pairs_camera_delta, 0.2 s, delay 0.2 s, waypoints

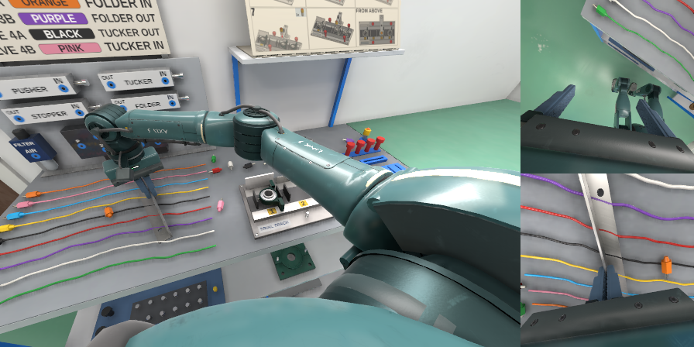R -306 53 512, 0 75 66, -78 41 -47, 4. L -431 192 115, 0 75 66, 81 -38 43, 110. Base. Head -35 41. Camera 408, 0 -75 -66

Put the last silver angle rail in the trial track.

R: position x=+0 y=-14 z=-12 rotation rx=+0.1 ry=-0.2 rz=+0.2 grip=-4 | L: position x=+0 y=+0 z=-1 rotation rx=+0.1 ry=-0.2 rz=+0.2 | base forward=+0 left=+0 turn_left=+0.0
